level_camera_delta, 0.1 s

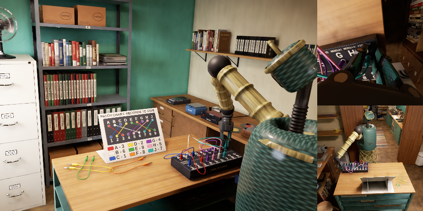R 471 669 1599, 0 98 -18, 100 1 1, 24. Camera 1575, 1 26 97, 100 -5 0

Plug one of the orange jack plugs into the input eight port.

R501486504501500500500
